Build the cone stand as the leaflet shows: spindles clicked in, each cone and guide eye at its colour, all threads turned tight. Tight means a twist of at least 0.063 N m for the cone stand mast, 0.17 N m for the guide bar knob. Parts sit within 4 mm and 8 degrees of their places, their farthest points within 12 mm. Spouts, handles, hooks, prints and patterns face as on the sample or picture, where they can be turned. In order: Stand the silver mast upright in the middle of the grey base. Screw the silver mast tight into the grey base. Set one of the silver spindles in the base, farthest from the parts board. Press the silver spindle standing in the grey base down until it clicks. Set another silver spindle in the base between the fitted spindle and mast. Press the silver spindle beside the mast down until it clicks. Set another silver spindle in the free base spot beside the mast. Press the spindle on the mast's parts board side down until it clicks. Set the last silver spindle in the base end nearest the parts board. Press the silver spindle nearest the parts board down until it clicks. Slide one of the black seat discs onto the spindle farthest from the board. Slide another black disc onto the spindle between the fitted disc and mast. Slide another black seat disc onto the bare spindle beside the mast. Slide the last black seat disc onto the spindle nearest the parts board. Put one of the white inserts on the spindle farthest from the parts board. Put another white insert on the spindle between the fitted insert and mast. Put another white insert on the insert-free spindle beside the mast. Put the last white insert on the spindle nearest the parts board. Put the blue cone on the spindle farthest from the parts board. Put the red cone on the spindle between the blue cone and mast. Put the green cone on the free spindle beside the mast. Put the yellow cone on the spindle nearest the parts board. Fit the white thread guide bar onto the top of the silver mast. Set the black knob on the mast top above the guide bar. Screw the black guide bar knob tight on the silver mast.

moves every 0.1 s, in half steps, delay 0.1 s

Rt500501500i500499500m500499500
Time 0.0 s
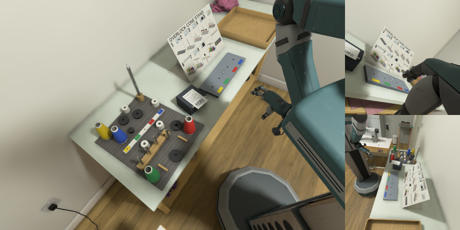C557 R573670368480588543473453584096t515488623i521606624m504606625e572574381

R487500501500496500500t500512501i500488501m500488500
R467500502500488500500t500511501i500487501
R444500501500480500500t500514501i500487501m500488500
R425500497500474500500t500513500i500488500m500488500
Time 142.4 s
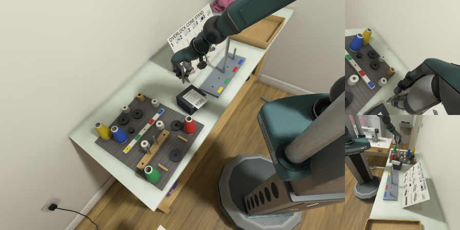C557 R495633385500600500411500546004t515536625i522556625m504556626e585529343

R566464586500522500500
R566464586501524498500
R568466587501524498500
R567468588503524499500
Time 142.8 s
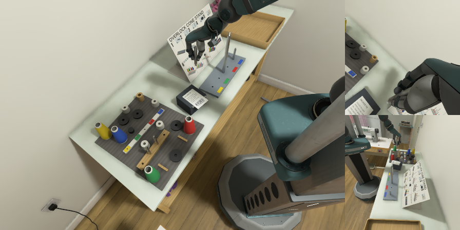C557 R509625402500600500421500561004t515536625i522556625m504556626e593527343

R567470588503524499500
R569472589501524498500
R569474589501524498500
R569478589502524501500
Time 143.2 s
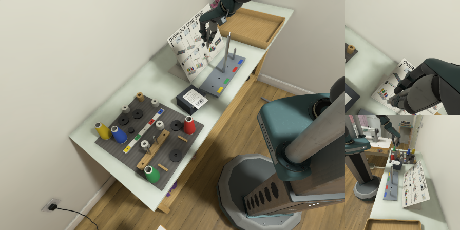C557 R523619420500600500432501574004t515536625i522556625m504556626e598526343

R571482590502524501500
R573488589501522498500
R573494590501522498500
R571504590501522498500
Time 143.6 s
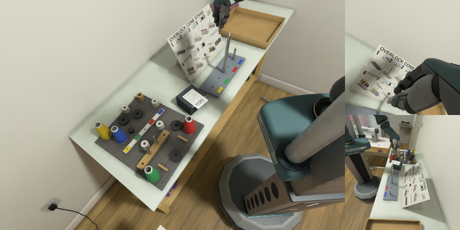C557 R537615438500600500446500584004t515536625i522556625m504556626e599527347

R571516588500520500500
R568530585503518499500
R563546576502516501500
R551564562500514500500
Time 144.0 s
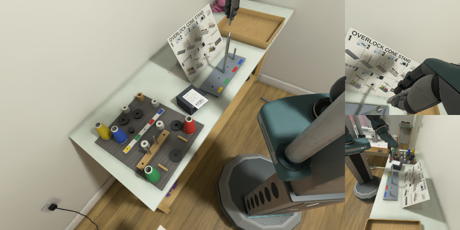C557 R551620456501600500459500591004t515536625i522556625m504556626e598529357

R541580548500510500500
R528592535502506501500i499496499m500496498
R516602520502504501500
R509606510
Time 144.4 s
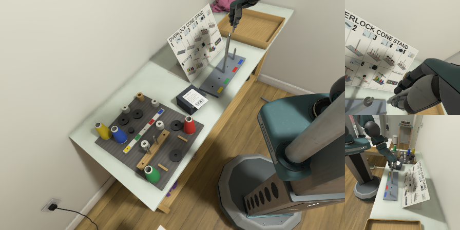C557 R558638465501600500466501594004t515536625i521556626m504556626e596535369

R504606501
R503606499
R500608500
R500606500
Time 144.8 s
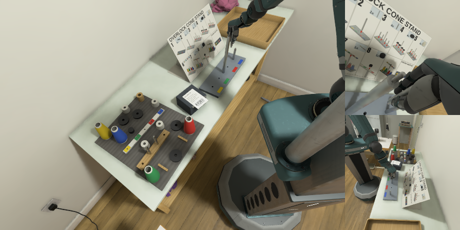C557 R559661466501600500466500594004t515536625i521557626m504555626e593544381

R500602500
R500592500
R501580498
R501562498
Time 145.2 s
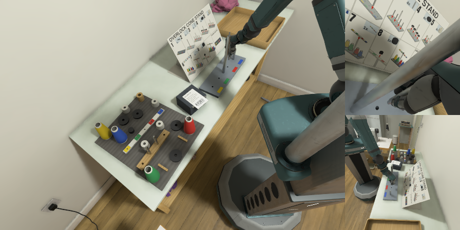C557 R559683466501600500466500594004t515536625i521557626m504555626e589556392

R500544500
R500524500
hold
hold
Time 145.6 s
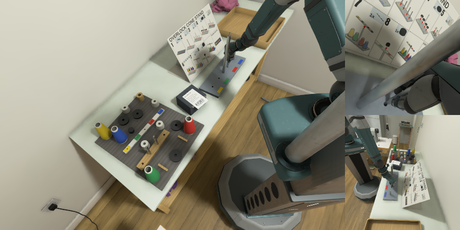C557 R559691466500600500466500594004t515536625i521557626m504555626e587563397

hold
R500506500
R500512500
R500514500
R501512498
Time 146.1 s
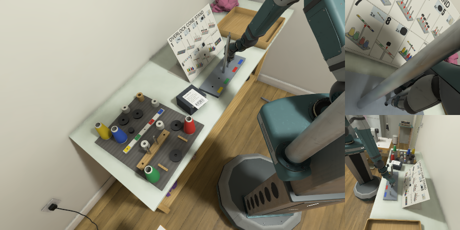C557 R559692466500600500466500594004t515536625i521557626m504555626e587564398

R501510498
R500510500
hold
hold
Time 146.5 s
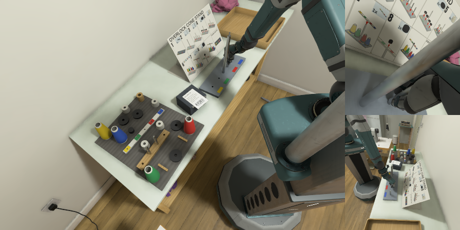C557 R559695466500600500466500594004t515536625i521557626m504555626e586566399

hold
R500502500
R500504500501502503500
R503504499501504503500
R503504499501504503500
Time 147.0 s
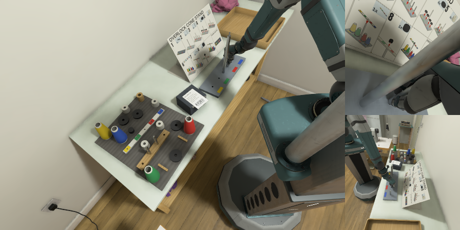C557 R558696466500600500467499594004t515536625i521557626m504555626e586566399

R503504499501504503500
Rt500505498i500496499m500498499
R500502500499502502500t500502500i500499500m500499500
Rt500499500i500501500m500501500
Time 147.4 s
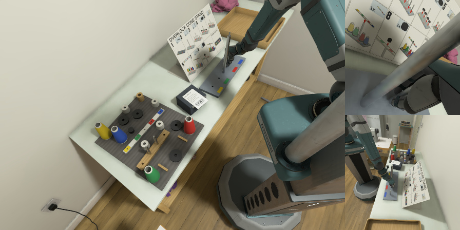C557 R559696466498600501469498595004t515536625i521557626m504555626e586567400

Rt500497500i500504500m500503500
Rt500495500i500506500m500505500
Rt500492499i500510499m500510499
Rt500494500i500506500m500508500
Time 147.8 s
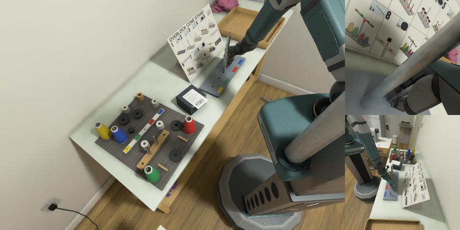C557 R559697465497600501470498595010t515533625i521560626m504558626e586567400

Rt500497500i500503500m500504500
hold
hold
hold
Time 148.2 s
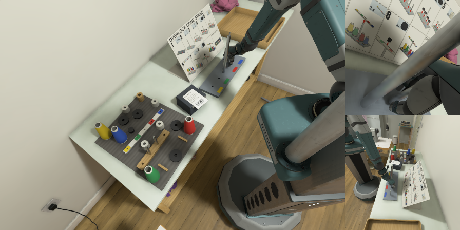C557 R559697466497600501470498595022t515528625i521566626m504565625e586567400

hold
R502496501
R502482501
R500464500i500499500
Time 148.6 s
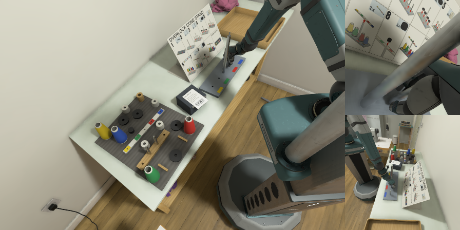C557 R559696466497600501470498595022t515528625i521566626m504565625e586567400

R501446498
R501434498
R500440500
R499454504
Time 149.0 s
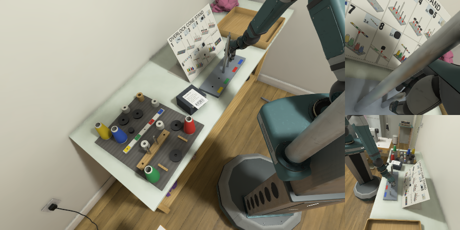C557 R559686465497600501470498595022t515528625i521565626m504565625e588559395

R495472513499498497500
R494486523499496496500
R494498523499496496500
R496506518499498497500
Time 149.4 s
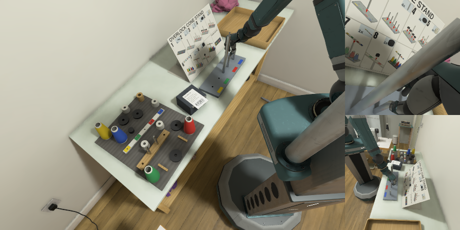C557 R558679468499600501468499595022t515528625i521565626m504565625e589555392

R499512510
R499514502
R501516498
R501516498
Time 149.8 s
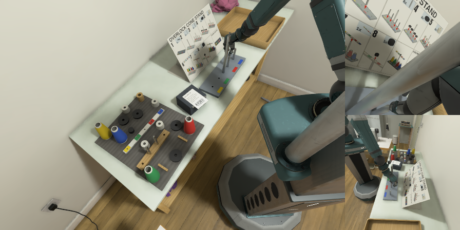C557 R558681470500600500467500594022t515528625i521565626m504565625e588558394

R501520496
R501526496
R501532498t501499500
R500538500
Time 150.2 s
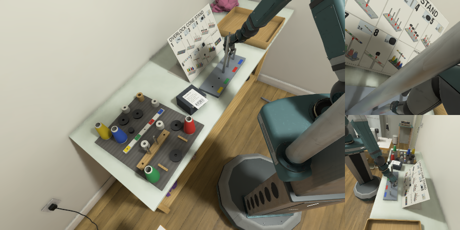C557 R558682470500600500467500594020t514529624i521565626m504565625e588559395

R500544500
R500550500
Rt502499502
R501550498
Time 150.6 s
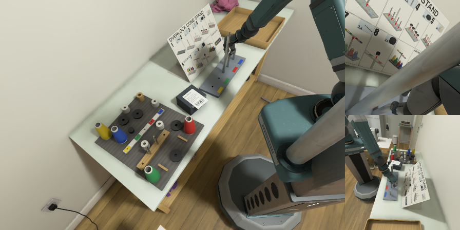C557 R558682470500600500467500594021t514528623i521565626m504565625e588560395

Rt502499503
hold
R500546500
R500532500t503498503
R500510500
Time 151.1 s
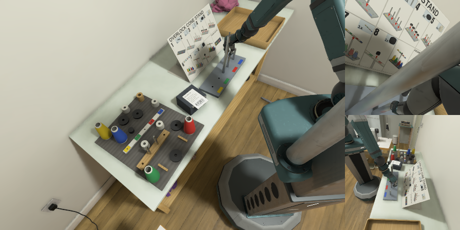C557 R558682470500600499467501594020t514529624i521565626m504565625e588559395

R500474500
R501436498
R501404498t500500499
R501396498t498501498
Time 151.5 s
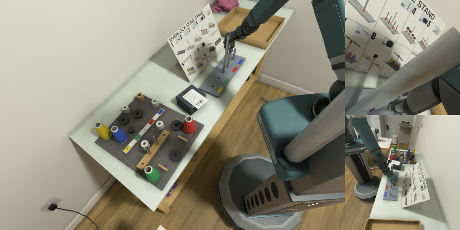C557 R558678470500600499467501594022t517528626i521565626m504565625e589554391

R498396499500498500500
R496396494
R489398483500496500500
R479402474500494500500
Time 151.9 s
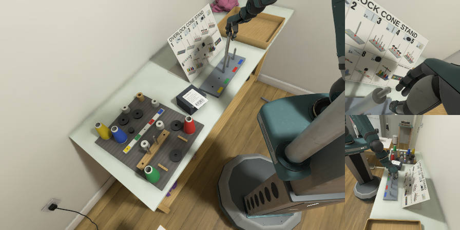C557 R558652470500600500466500594021t515529624i521565626m504565625e593543380

R467414459498492499500
R457426445498488499500
R447442433500486500500
R441456427500484500500
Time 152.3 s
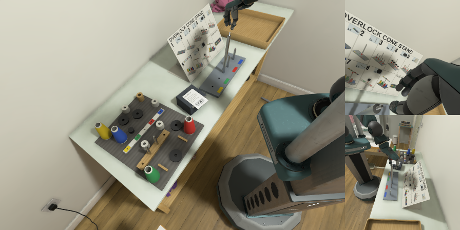C557 R551633461500600500460500592021t515528624i521565626m504565625e595534367

R436470421500482500500
R433480418498480499500
R432488415498480499500
R432496415500478500500
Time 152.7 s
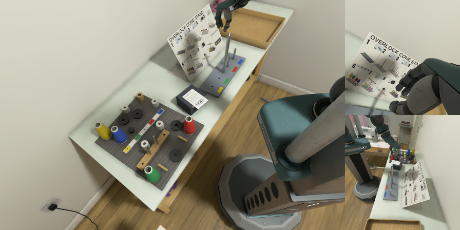C557 R538626444501600500448500586021t515528624i521565626m504565625e596530356

R430502415500478500500
R431504413497478501500
R431510413497478501500
R430512415499478502500
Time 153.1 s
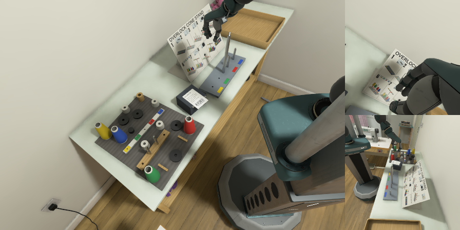C557 R525625426501600500435500576021t515528624i521565626m504565625e595528349

R432516413500476500500
R432518413500476500500
R431520413497478501500
R431522413497478501500
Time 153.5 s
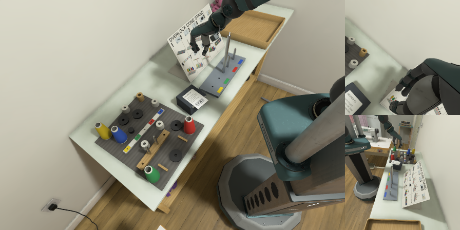C557 R511628409501600501423500563021t515528624i521565626m504565625e592528346

R432522413500476500500
R432522413500476500500
R432522413499478502500
R432522413499478502500
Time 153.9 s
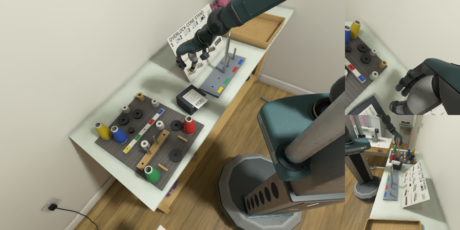C557 R497633391501600500413501549021t515528624i521565626m504565625e586529344

R434522414499478502500
R434524414500480500500
R434526414498480499500
R434526414499480502500
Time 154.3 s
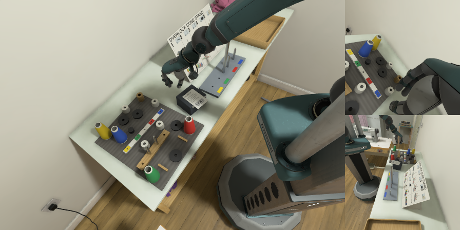C557 R483638373501600500406500534021t515528624i521565626m504565625e577532342

R434528414499482502500
R438532415499482502500
R439538418499482502500
R439544420500484500500
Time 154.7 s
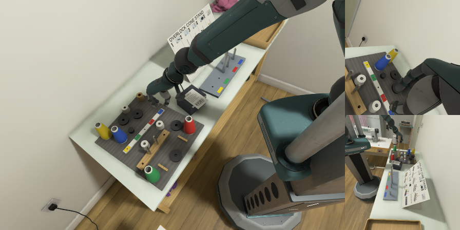C557 R469644355500600500402500520021t515528624i521565626m504565625e566538339

R442550423500486500500
R446558429499486502500
R454568436499488502500
R460576444499490502500
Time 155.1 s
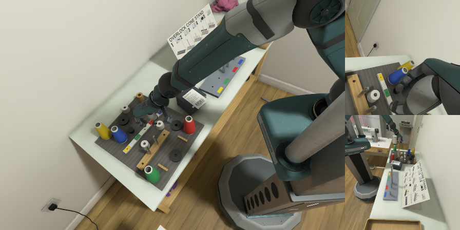C557 R456655339501600500400501508021t515528624i521565626m504565625e553547335

R469576460499494502500
R481570475499496502500
R492556487
R498542493
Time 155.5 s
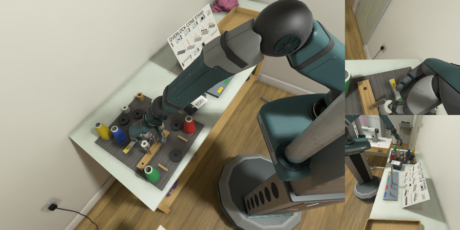C557 R449671330500600500400500503021t515528624i521565626m504565625e543558332

R501524498500500500500
R500508500
hold
hold
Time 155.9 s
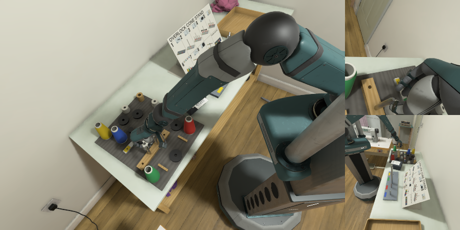C557 R449677330500600500400500502021t515528624i521565626m504565625e540562331

R500514500
R501530498500498500500
R501540498
R500546500
